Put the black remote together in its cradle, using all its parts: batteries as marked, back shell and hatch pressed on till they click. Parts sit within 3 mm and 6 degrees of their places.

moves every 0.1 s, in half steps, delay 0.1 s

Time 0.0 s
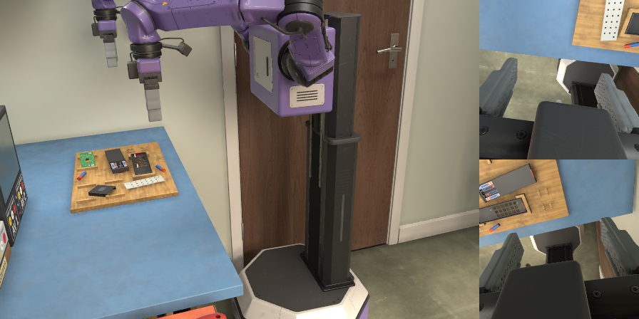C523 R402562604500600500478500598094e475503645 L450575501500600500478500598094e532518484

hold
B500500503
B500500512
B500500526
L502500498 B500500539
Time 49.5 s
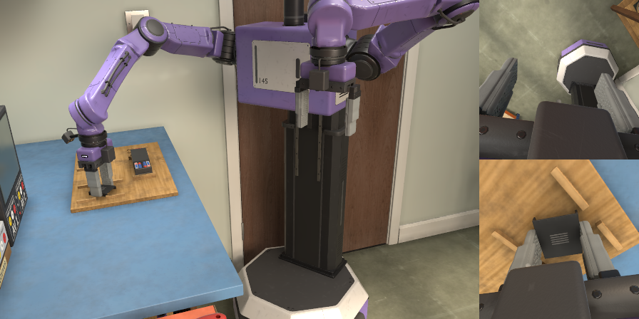C523 R407631517500600500473500404047e435540587 L542575461500600500420500560094e616518501

R518430521498522498500e495442540
R539438548495550495500
R560462573493574493500
R573486591489592494500
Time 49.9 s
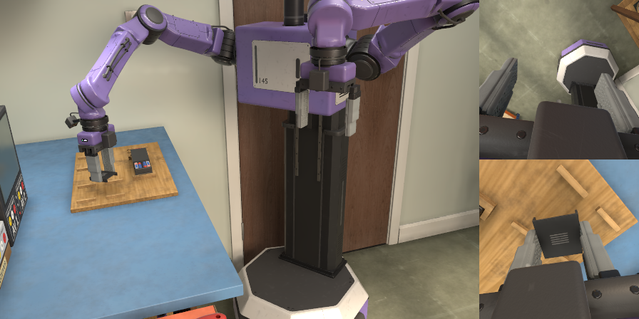C523 R409620520500600498462499408047e435531593 L542575461500600500420500560094e616518501

R576498596487598494500
R571504589489592494500
R558506577491578495500
R545506559493560497500
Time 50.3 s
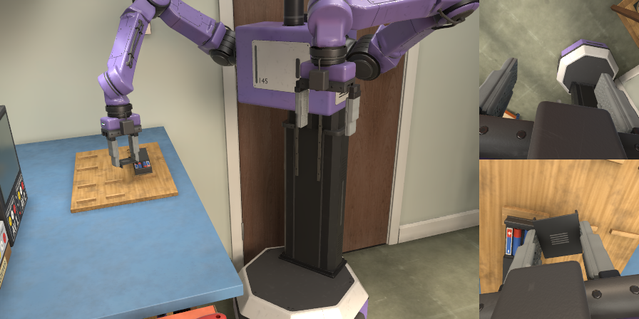C523 R421619536500599490419494442047e438514606 L542575461500600500420500560094e616518501

R530504541496544499500
R519502527498528500500
R511502516498516500500
R508502509500508500500
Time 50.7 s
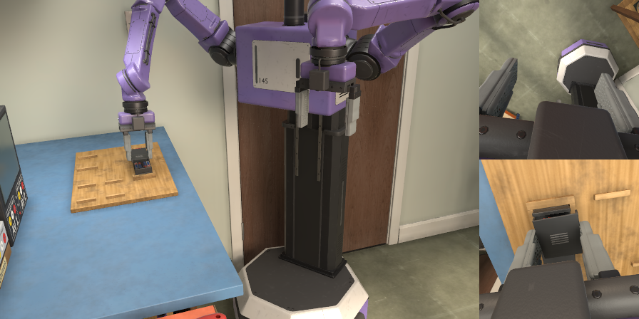C523 R428619544497599487405493469047e445506609 L542575461500600500420500560094e616518501

R505500505500506500500
R503500504
hold
hold
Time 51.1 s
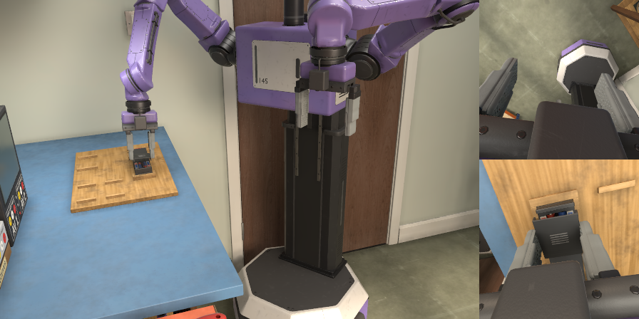C523 R429620545497599487404493473047e446504609 L542575461500600500420500560094e616518501

hold
R500510500498500498500
R500518500
R500522500
R500518500
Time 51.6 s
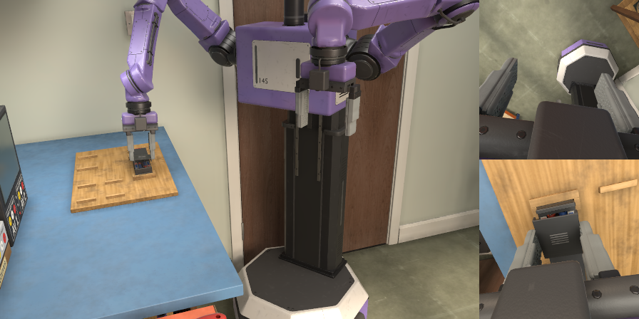C523 R429621546497599486404493474047e445505608 L542575461500600500420500560094e616518501

R498510502
R496504503
R493500505
R493500505500500498500
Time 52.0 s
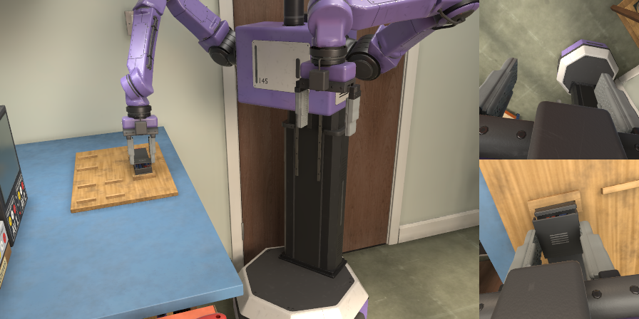C523 R429623546497599486404494474047e445506607 L542575461500600500420500560094e616518501

R494502503503500491500
R496504503506498487500
R496506503510498490500
R498506502514498498500
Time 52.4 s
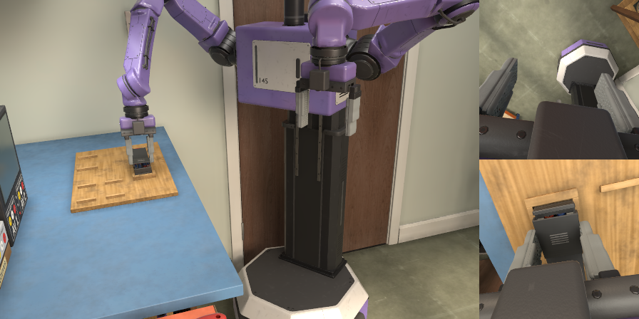C523 R428624546501599487404498473047e442508609 L542575461500600500420500560094e616518501

R498506502517500503500
R498506500519500505500
R500508500
R500508500507500503500
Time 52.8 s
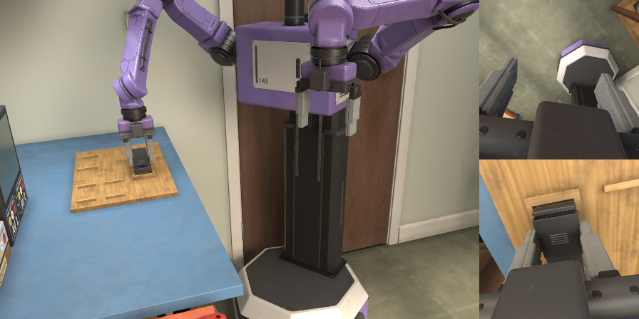C523 R428624546502600496404501473047e443509605 L543575461500600500420500560094e616518501

R502510500
R502508500
R504506499
R504502497
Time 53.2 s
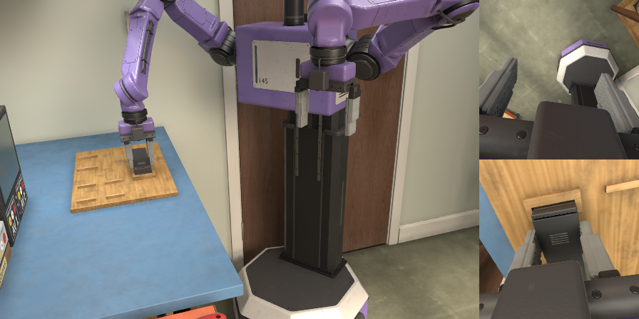C523 R428626546501600499404501473047e444510602 L542575461500600500420500560094e616518501

hold
hold
hold
R502506498
R502512498
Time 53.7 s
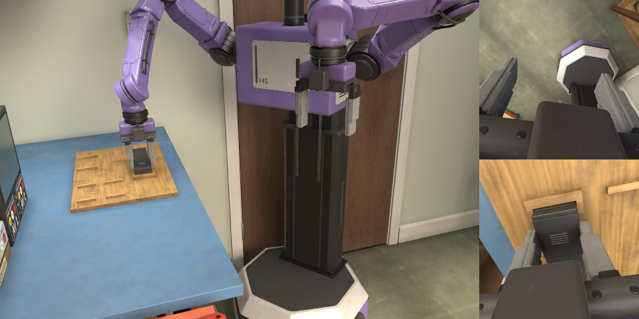C523 R428626546501600499404500473047e444510602 L542575461500600500420500560094e616518501

R502518500
R500522500
R500526500
R502528498
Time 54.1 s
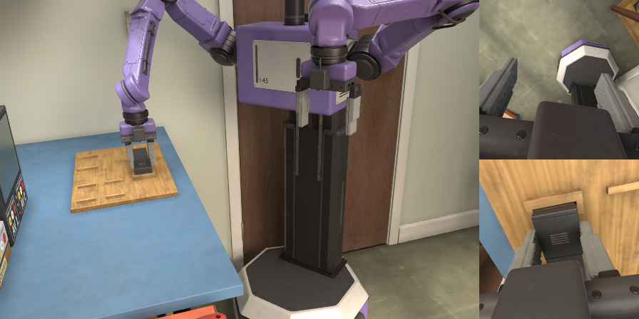C523 R428626546500600499404500473047e444510601 L543575461500600500420500560094e616518501

R502530498500500498500
L495502497
hold
R502528500
R502520500
